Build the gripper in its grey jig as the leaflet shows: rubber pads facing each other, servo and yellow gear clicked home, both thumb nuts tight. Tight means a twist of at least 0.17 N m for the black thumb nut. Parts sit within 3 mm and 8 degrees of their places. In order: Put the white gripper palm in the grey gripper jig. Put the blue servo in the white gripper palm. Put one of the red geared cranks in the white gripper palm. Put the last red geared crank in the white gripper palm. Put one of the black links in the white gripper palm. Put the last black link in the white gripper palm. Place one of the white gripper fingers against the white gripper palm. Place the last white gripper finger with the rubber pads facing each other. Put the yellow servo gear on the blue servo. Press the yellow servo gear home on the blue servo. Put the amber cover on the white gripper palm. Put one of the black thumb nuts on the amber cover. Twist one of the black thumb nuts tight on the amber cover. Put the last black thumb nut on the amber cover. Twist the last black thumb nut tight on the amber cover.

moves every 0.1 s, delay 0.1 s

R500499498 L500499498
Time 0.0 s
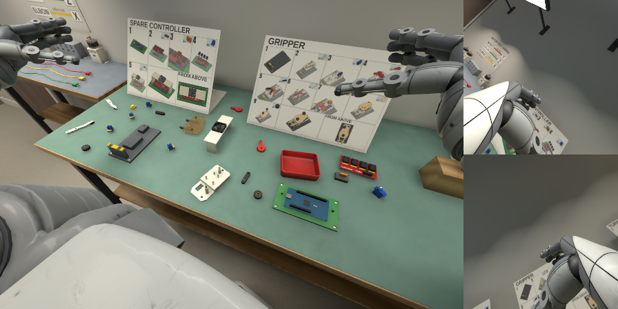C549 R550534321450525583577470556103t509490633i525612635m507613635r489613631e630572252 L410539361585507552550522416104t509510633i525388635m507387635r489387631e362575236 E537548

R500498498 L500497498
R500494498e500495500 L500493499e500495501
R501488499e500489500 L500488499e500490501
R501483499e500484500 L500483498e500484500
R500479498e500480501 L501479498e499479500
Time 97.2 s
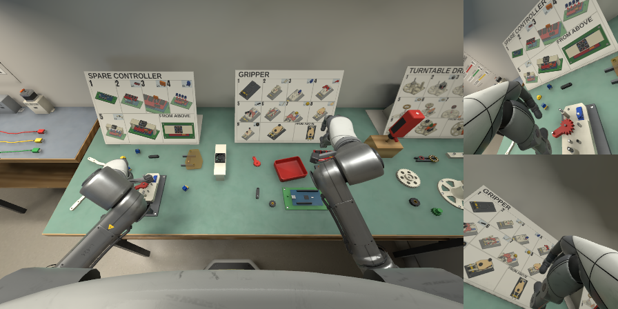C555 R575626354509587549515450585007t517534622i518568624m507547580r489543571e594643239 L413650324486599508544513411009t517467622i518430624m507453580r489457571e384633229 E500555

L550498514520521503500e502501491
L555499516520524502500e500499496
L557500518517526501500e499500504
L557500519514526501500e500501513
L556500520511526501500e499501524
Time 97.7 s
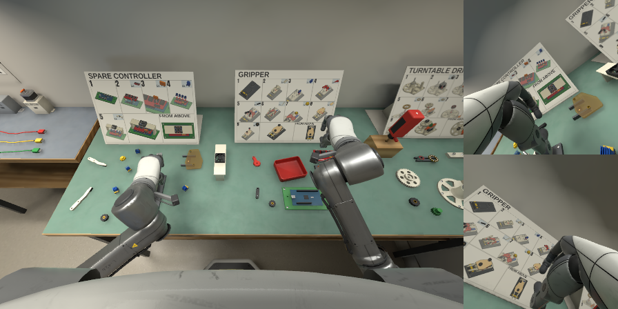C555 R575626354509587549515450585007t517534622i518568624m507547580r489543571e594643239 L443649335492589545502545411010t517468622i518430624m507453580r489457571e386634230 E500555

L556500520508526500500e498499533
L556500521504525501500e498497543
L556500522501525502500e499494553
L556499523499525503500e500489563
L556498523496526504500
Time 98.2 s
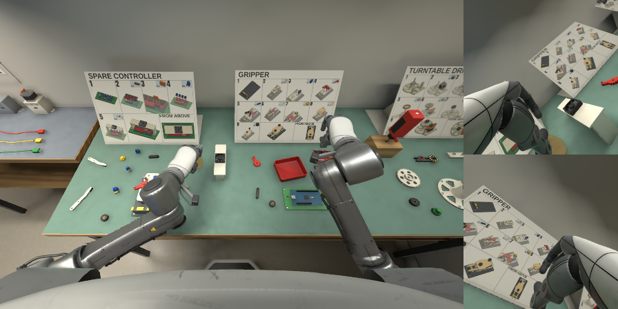C555 R575626354509587549515450585007t517534622i518568624m507547580r489543571e594643239 L473649346510586550462550422010t517468622i518430624m507453580r489457571e387633254 E500555

L556499523493525506500
L555501523491524506500
L554504522489524507500
L552508522487523508500e523454583
L550512521484522509500e531448581
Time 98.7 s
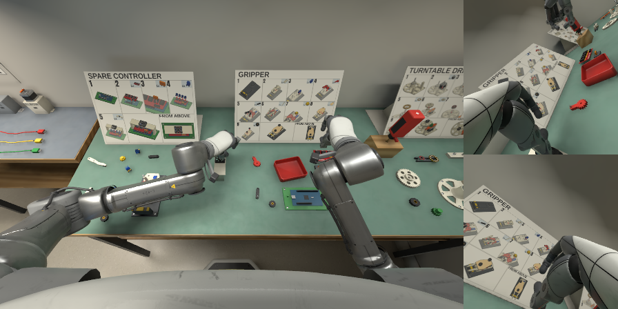C555 R575626354509587549515450585007t517534622i518568624m507547580r489543571e593643239 L502652357515594530426531440010t517468622i518430624m507453580r489457571e395617294 E500555

L547515521483520510500e540445574
L541515518484518509500
L532513514487514507500
L519512508492508504500
L507511503
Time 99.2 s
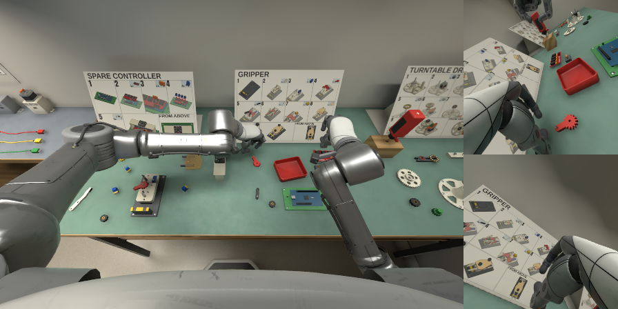C555 R575626353509587549515450585007t517534622i518568624m507547580r489543571e593643238 L520661364506600504409507458010t517468622i518430624m507453580r489457571e412597318 E500555

L499507500
hold
L499499499
hold
L501500498
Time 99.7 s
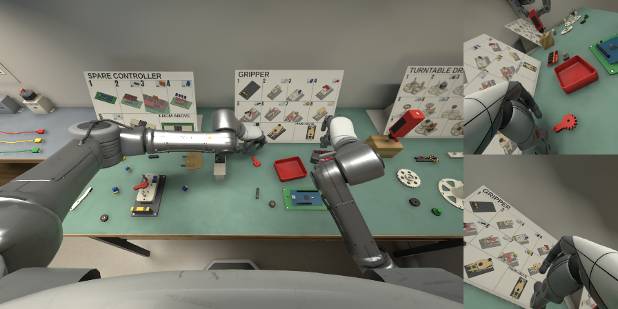C555 R575626353509587549515450585007t517534622i518568624m507547580r489543571e593643238 L521663364505600503409506459010t517468622i518430624m507453580r489457571e415597320 E500555

L502506494499500500500
L503512491
L503516491
L501517494
L500516497
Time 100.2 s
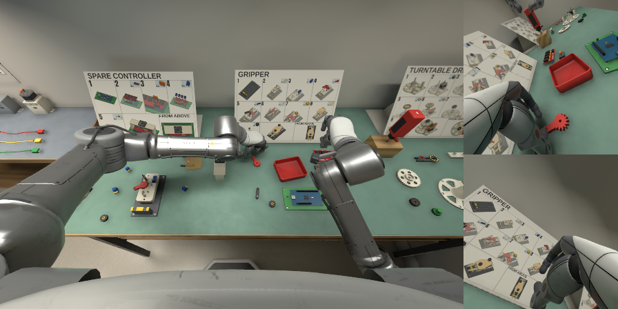C555 R575626353509587549515450585007t517534622i518568624m507547580r489543571e593643238 L522669362505600502409505459010t517468622i518430624m507453580r489457571e417600319 E500555

L500512499
L500507498
hold
L498502499500499500500
hold
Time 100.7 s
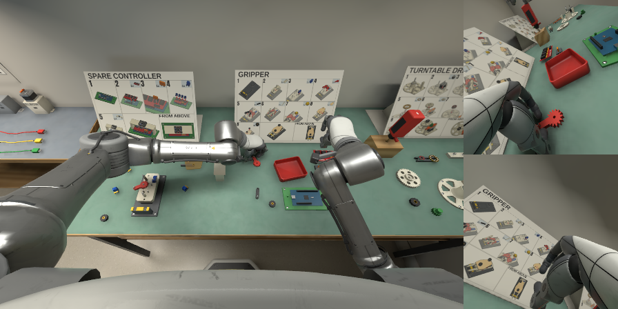C555 R575626353509587549515450585007t517534622i518568624m507547580r489543571e593643238 L523673362505600502409506459010t517468622i518430624m507453580r489457571e418603317 E500555

Lt500501501
Lt500500501i500502500
Lt500496501i500505500
hold
Li501505500
Lt501496500i501505500
L500502499t501495500i501505500
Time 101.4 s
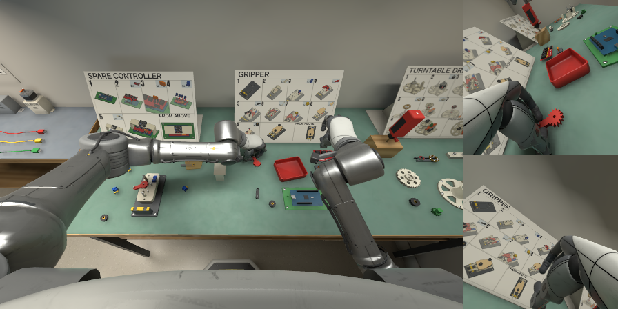C555 R575626354509587549515450585007t517534622i518568624m507547580r489543571e594643239 L523673362505600502409506458006t517465622i518434624m507453580r489457571e418603317 E500555

Li500505500
Lt500501500i499500500
Lt500498499i500502499m500500499r500500499
Lt500495498i501505497m500500496r500500497
Lt500495499i501505498
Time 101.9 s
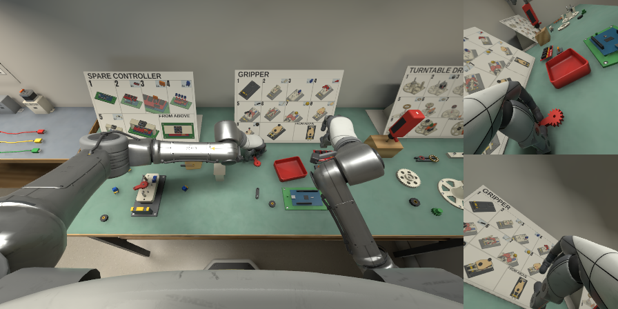C555 R575626353509587549515450585007t517534622i518568624m507547580r489543571e593643238 L523673362506600502409506458002t517463622i519437623m507453580r489457571e418603317 E500555

Lt500496499m500500496r500500497
Lt500496499m500500497r500500497
hold
L499499499t500496499m500500497r500500497
L498492499
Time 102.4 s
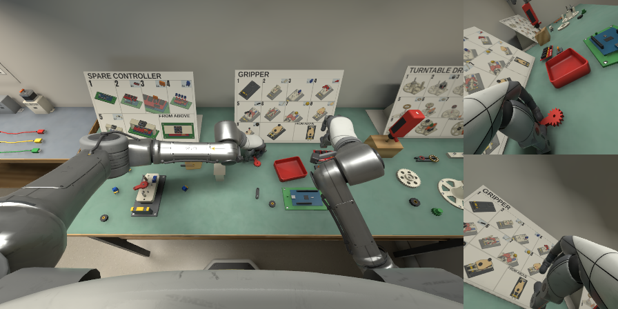C555 R575626353509587549515450585007t517534622i518568624m507547580r489543571e593643238 L523673362505600502409506458001t518462621i519438623m507453574r489457566e418603317 E500555

L497483498500501500500t500496499m500500497r500499497
L489471495500508500500t500496499m500500497r500499497
L480464490500515500500
L468461487500523500500t500496499m500499498r500499498
L459463483499530500500
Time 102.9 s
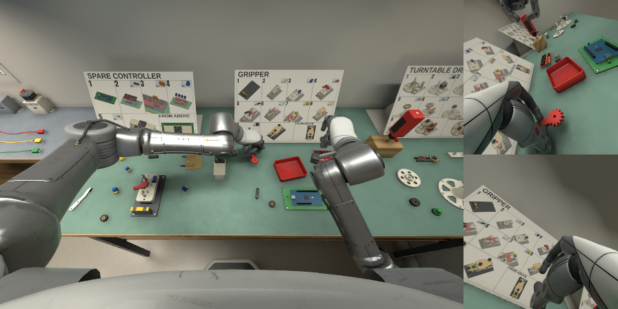C555 R575626353509587549515450585007t517534622i518568624m507547580r489543571e593643238 L517661359506600502404506472001t518462622i519438623m507453570r489456562e408587322 E500555

L452468481499534501500
L450475479499536501500
L449484477498539501500
L448490475497541501500
L447495475498541501500
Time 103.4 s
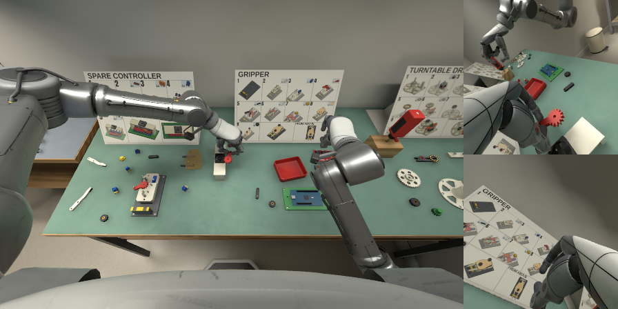C555 R575626353509587549515450585007t517534622i518568624m507547580r489543571e593643238 L495649350505600500404504527001t518462622i519438623m507452569r489455561e397566324 E500555

L447498477498541501500
L447499477498541502500e493499496
L447499476499541502500e493493497
L447499476499540502500e493493497
L448500476499540502500e492494496
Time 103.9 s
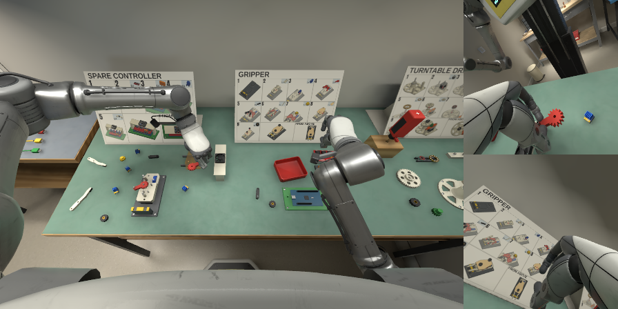C555 R575626353509587549515450585007t517534622i518568624m507547580r489543571e594643238 L464648337503600498453503588001t518462622i519438623m507452569r489455561e387565319 E500555

L449501478499539502500e491494495
L450502478499538501500e490493494
L452503478500536501500
L455505480500534502500
L467513484500525502500
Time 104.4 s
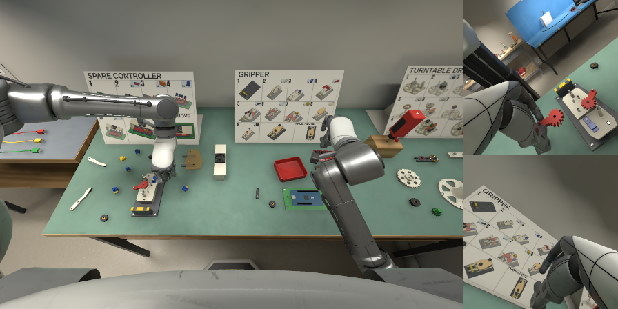C555 R575626353509587549515450585007t517534622i518568624m507547580r489543571e594643238 L439649326500600497518502598001t518462622i519438623m507452569r489455561e379561313 E500555

L480522490500516501500
L490523495
L497518498500503501500
L500509499
hold
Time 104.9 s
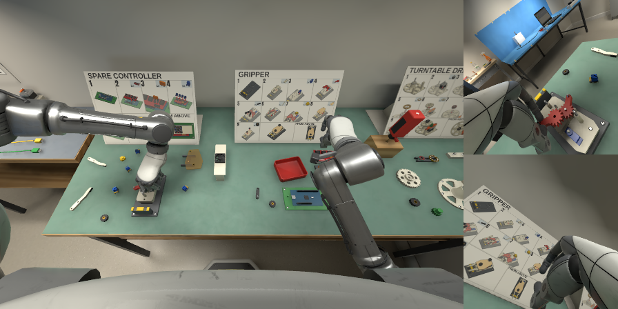C555 R575626353509587549515450585007t517534622i518568624m507547580r489543571e594643238 L431659323499600497538503593001t518462622i519438623m507452569r489455561e379567312 E500555

L500499498
hold
hold
hold
L501499499499499499500
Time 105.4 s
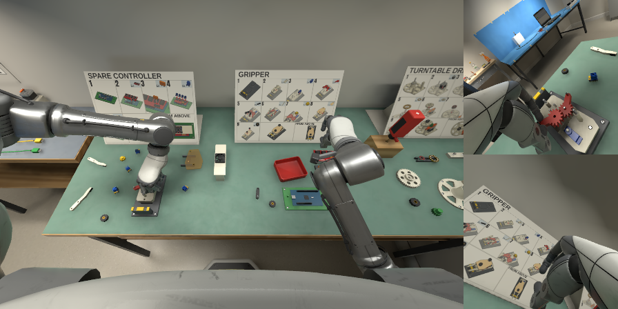C555 R575626353509587549515450585007t517534622i518568624m507547580r489543571e594643238 L431659323498600497538503593001t518462622i519438623m507452569r489455561e379567312 E500555

L501499499498498497500t500495499r500499500
L501500498
L500501498
L501502498500500499500
L501503499
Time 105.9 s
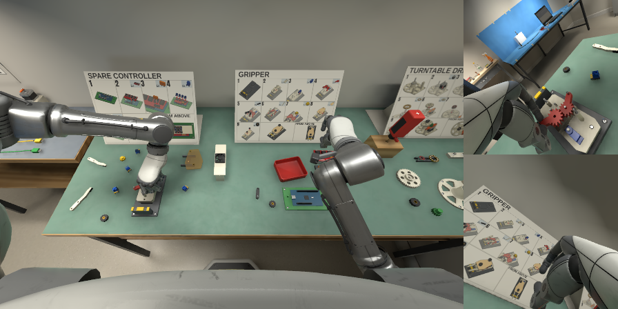C555 R575626353509587549515450585007t517534622i518568624m507547580r489543571e594643238 L431660323502600495536504593001t518462622i519438623m507452569r489454561e378567312 E500555

L501503499
L500502499
L500501498t500495498
Lt500495498
L501500498t500496498
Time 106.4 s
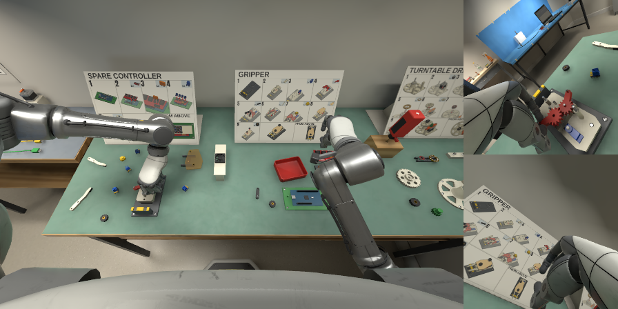C555 R575626353509587549515450585007t517534622i518568624m507547580r489543571e594643238 L432661322502600495536504593001t518462622i519438623m507452569r489454561e379568312 E500555

Lt500496499
L502500499t500496499
L502500500t500495499
L501500501t500495499
L500500501t500495499
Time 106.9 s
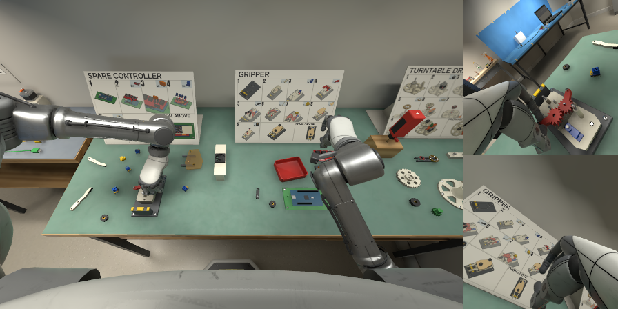C555 R575626353509587549515450585007t517534622i518568624m507547580r489543571e594643238 L432662322502600495536504593001t518462622i519438623m507452569r489454561e379569312 E500555

L499500500t500496498
L499500499t500496498
L499500498t500496498
L499500497t500496499
L500501498501500502500t500496499
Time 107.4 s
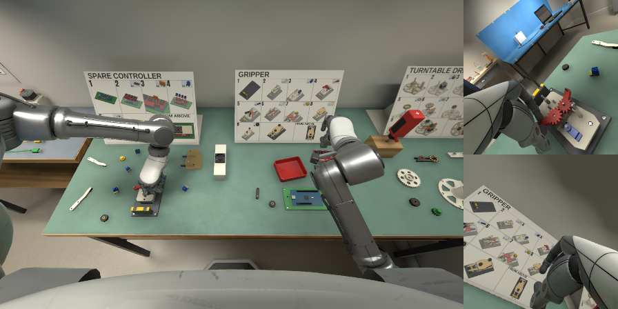C555 R575626353509587549515450585007t517534622i518568624m507547580r489543571e594643238 L432662323502600495536504593001t518462622i519438623m507452569r489454561e379569312 E500555

L500503499502500504500t499496499
L501503500t500495499
L501502500t499495498
Lt499495498
Lt499496498
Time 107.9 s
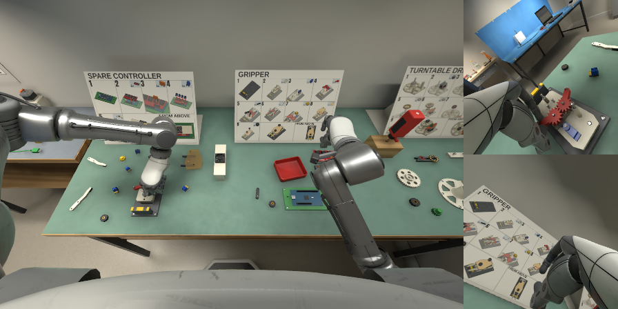C555 R575626353509587549515450585007t517534622i518568624m507547580r489543571e594643238 L431664323498600497536503593001t518462622i519438623m507452569r489454561e380570312 E500555

Lt499496499
Lt499496499
Lt499497499i500503499
Lt500499500i500501500
Lt500500499i500499500
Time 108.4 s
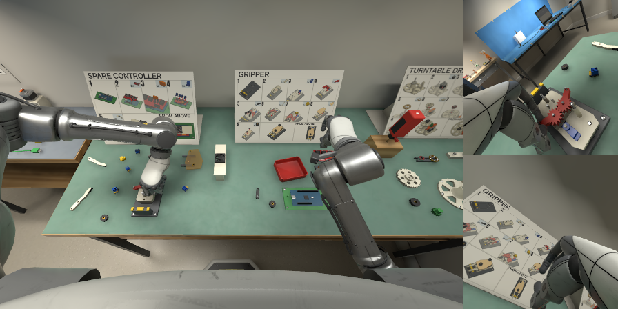C555 R575626353509587549515450585007t517534622i518568624m507547580r489543571e594643238 L432664323498600497536503593001t518462622i519438624m507452569r489454561e380570312 E500555

Lt500501500
hold
Lt500501500i500499500
Lt500503500i500497500
hold
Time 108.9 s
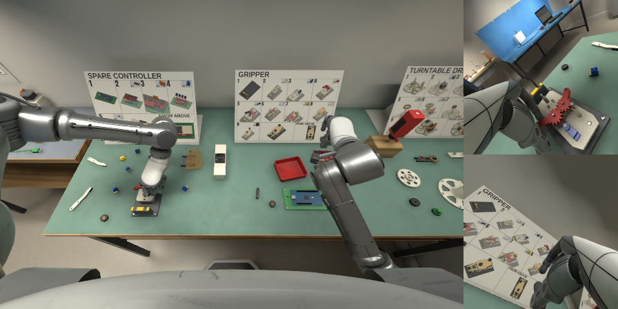C555 R575626353509587549515450585007t517534622i518568624m507547580r489543571e594643238 L432664323498600497536503593004t517464622i519435624m507452569r489454561e380570312 E500555

Li500497500m500501503r500501502
Lm500501506r500501505
Li499499500m500500506r500501506
Lm499500507r500501506
L499499498m499500505r500501505
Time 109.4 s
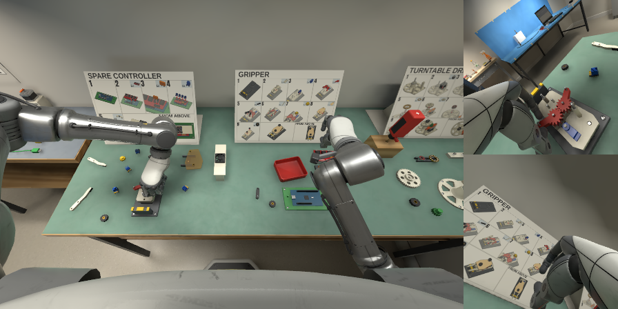C555 R575626353509587549515450585007t517534622i518568624m507547580r489543571e594643238 L432664323498600497536503593007t517466622i518433624m507453575r489455566e380570312 E500555

L497498496m500500502r500501504
L496498494m500500502
L497498494
L498499494
L498499494m500500501
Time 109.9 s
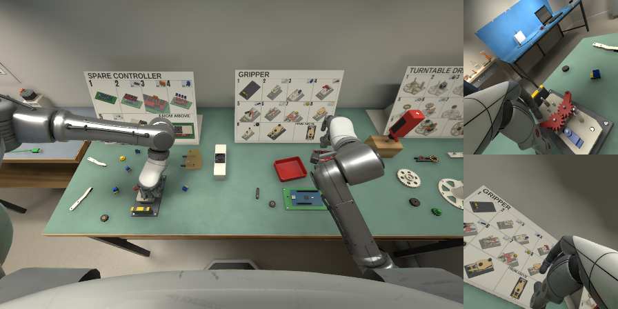C555 R575626353509587549515450585007t517534622i518568624m507547580r489543571e594643238 L430663321499600497536503593007t517466622i518432624m507453579r489456571e379569311 E500555

L498500493e499497500
L498500494
L498499495
L499498496
L499499497
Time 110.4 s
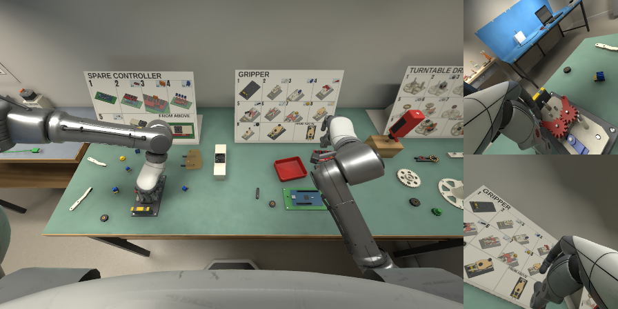C555 R575626353509587549515450585007t517534622i518568624m507547580r489543571e594643238 L429663318498600497536503593007t517466622i518432624m507453580r489456571e377568310 E500555

hold
L500498499
L500491499
L500483499
L501475499
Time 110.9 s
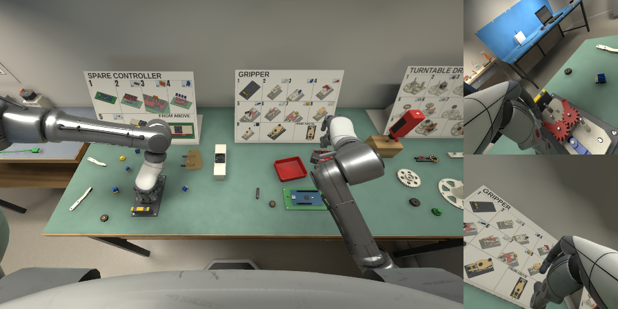C555 R575626353509587549515450585007t517534622i518568624m507547580r489543571e594643238 L429660318499600497536503593007t517466622i518432624m507453580r489456571e376566310 E500555

L503472498
L506477497
L507485496
L505493496
hold
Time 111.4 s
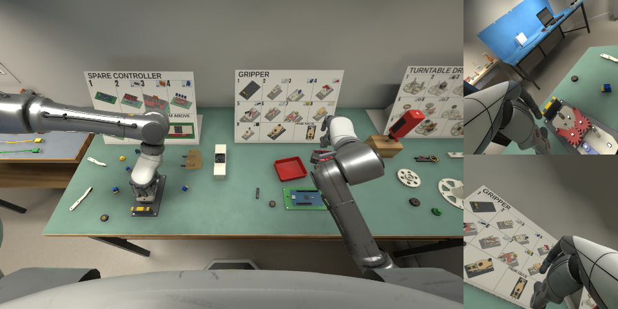C555 R575626353509587549515450585007t517534622i518568624m507547580r489543571e594643238 L431650317498600497536503593007t517466622i518432624m507453580r489456571e375561310 E500555

hold
hold
L499500502501495500500t500502500i500498500
L498500505502488500500
L496501508504479500500
L494502510505472500500
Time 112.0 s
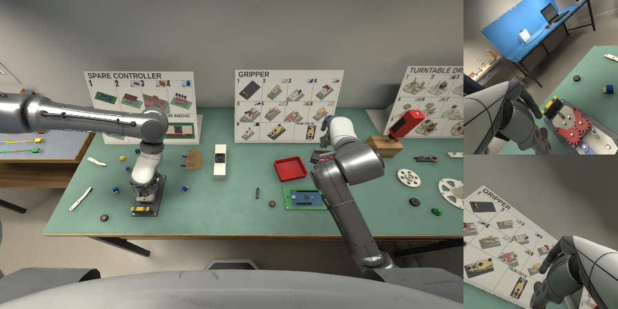C555 R575626353509587549515450585007t517534622i518568624m507547580r489543571e594643238 L431650319499600499525501597009t517468622i518430624m507453580r489456571e373560308 E500555

L491502513505466501500e483493484
L491501515506463501500
L491500516506461501500
L491500516505460500500
L491499516504460501500
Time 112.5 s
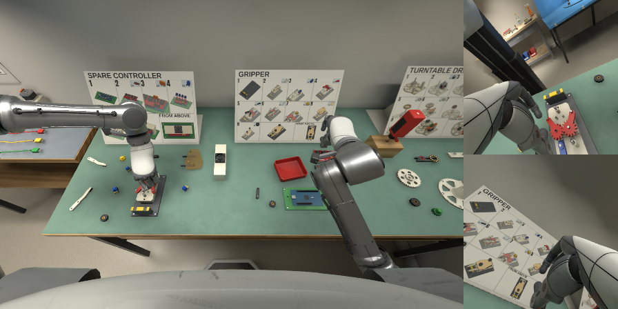C555 R575626353509587549515450585007t517534622i518568624m507547580r489543571e594643238 L427651326495600506469493595010t517468622i518430624m507453580r489456571e366558301 E500555

L491499516503460501500e487493483
L492498517503460501500
L492498518503460501500
L492499517502461501500
L491501517502460500500
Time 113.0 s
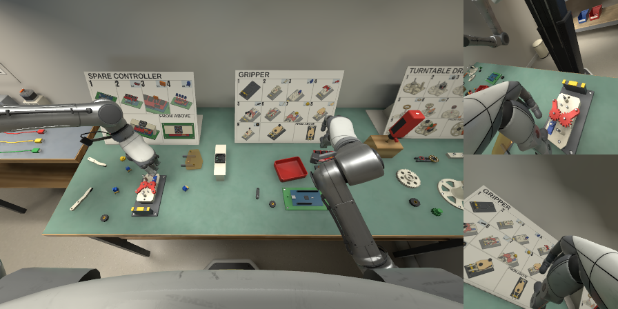C555 R575626353509587549515450585007t517534622i518568624m507547580r489543571e594643238 L422651335488599505414487549010t517468622i518430624m507453580r489456571e359555292 E500555

L491502517502460499500e492494487
L491503517502460499500
L491504517502460499500
L491506517502460498500
L491508516503461498500
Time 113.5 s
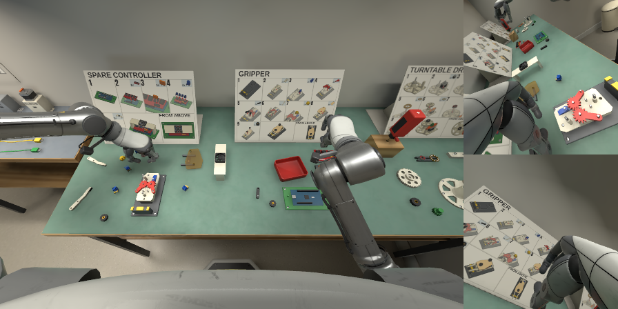C555 R575625353509587549515450585007t517534622i518568624m507547580r489543571e594643239 L417653346488599496405487473010t517468622i518430624m507453580r489456571e354552283 E500555

L491507516503462498500
L492507515504462498500
L492506515505462498500
L492506514506463498500
L492505514506464498500
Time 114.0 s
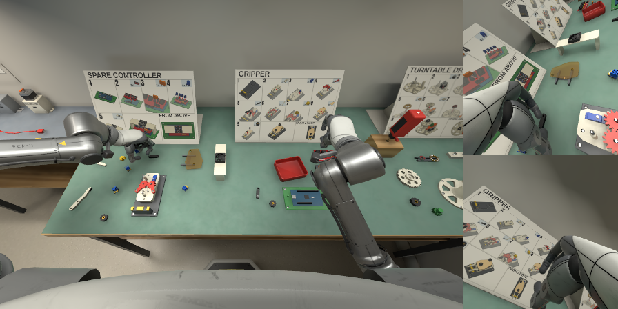C555 R575625354509587549515450585007t517534622i518568624m507547580r489543571e594643239 L413656354494600493439491421010t517468622i518430624m507453580r489456571e351562276 E500555

L492504514507465498500
L493504513508466499500
L494504511507470500500
L495505509506475500500
L498509506504484500500
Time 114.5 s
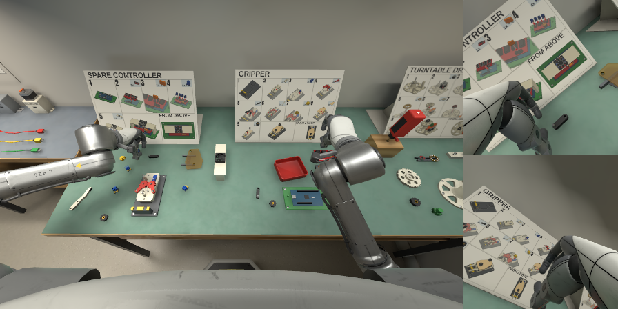C555 R575625354509587549515450585007t517534622i518568624m507547580r489543571e594643239 L408659362500600503499503400010t517468622i518430624m507453580r489456571e354585269 E500555

L500511502502492500500
L501508499
hold
L501499499501500501500
hold
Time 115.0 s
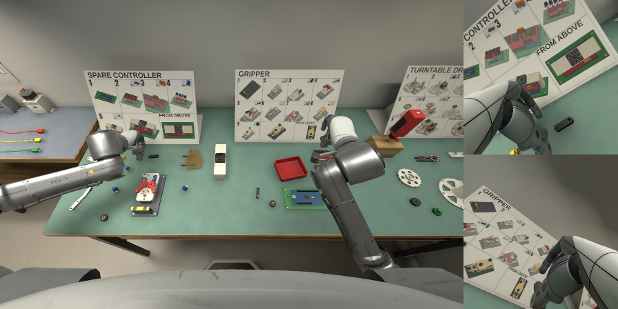C555 R575625354509587549515450585007t517534622i518568624m507547580r489543571e594643239 L407663363500600505511505401010t517468622i518430624m507453580r489456571e356590269 E500555

hold
hold
L501499499
L502499499
L502499500
hold
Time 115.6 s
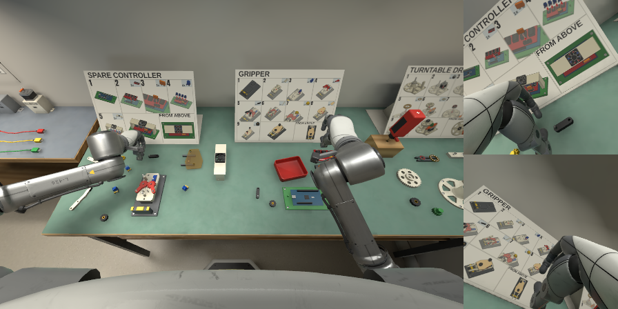C555 R575625354509587549515450585007t517534622i518568624m507547580r489543571e594643239 L408663364499600506511506401010t517468622i518430624m507453580r489456571e356590269 E500555

hold
hold
L506505499500499500500
L512511500500497500500
L511516500500497500500
L507517500
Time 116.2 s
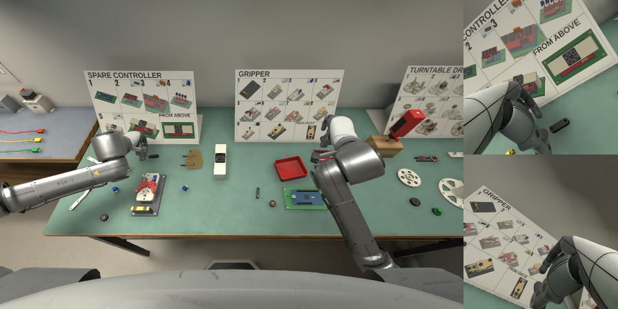C555 R575625354509587549515450585007t517534622i518568624m507547580r489543571e594643239 L411666364499600506513506401010t517468622i518430624m507453580r489456571e359595270 E500555

L503516499
L501513498
L501507498
L501502499
Lt500501501
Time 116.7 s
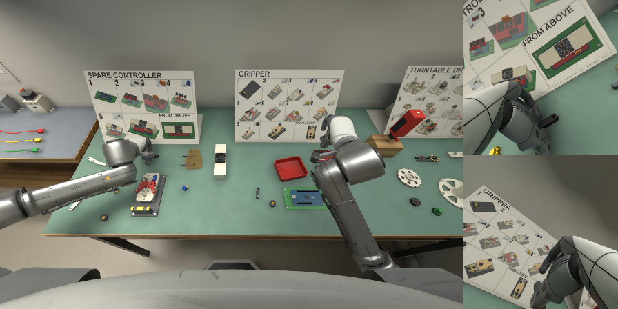C555 R575625354509587549515450585007t517534622i518568624m507547580r489543571e594643239 L412672364499600506514506401010t517468622i518430624m507453580r489456571e361599270 E500555

hold
Lt500500501i500502500
Lt500496501i500505500
hold
Li501505500
Lt501495500i501505500
L500501500i501505500
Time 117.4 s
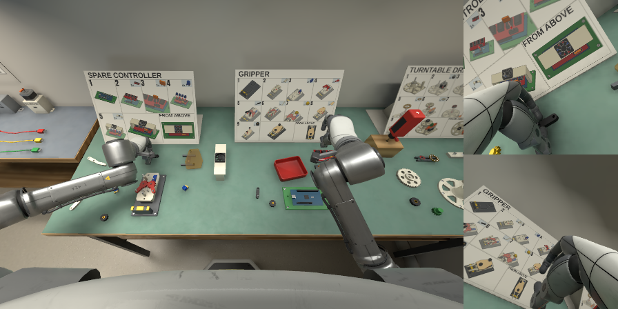C555 R575625354509587549515450585007t517534622i518568624m507547580r489543571e594643239 L412672364499600506514506401005t517465622i518435624m507453580r489456571e361599270 E500555

Lt501495500i500505500
Lt500499500i500501500
Lt500496499i500503498m500500498r500500498
Lt500496498i500504497m500500496r500500497
L500500499t501495499i501505498r500500497
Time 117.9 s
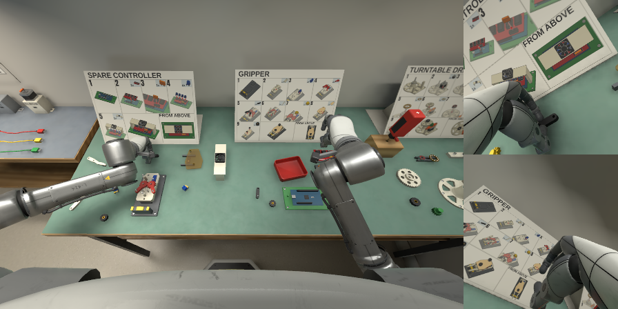C555 R575625354509587549515450585007t517534622i518568624m507547580r489543571e594643239 L412672364499600506514506401001t518462622i519438623m507453579r489456570e361599270 E500555

L500500499t500495499m500500497r500500497
Lt500495499m500500497r500500497
hold
Lt500496499m500500497r500500497
Lt500496499m500500497r500499497e507514492
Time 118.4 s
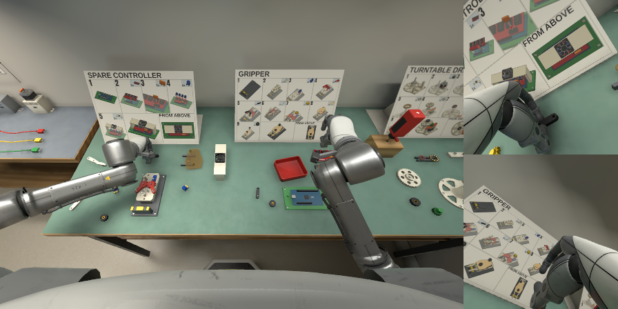C555 R575625354509587549515450585007t517534622i518568624m507547580r489543571e594643239 L411672364499600506514506401000t518462622i519438623m507453574r489456566e361599270 E500555

L501500499e514529483
Lm500499498r500499498e519537479
Le523539479
Le527540480
Le531540481
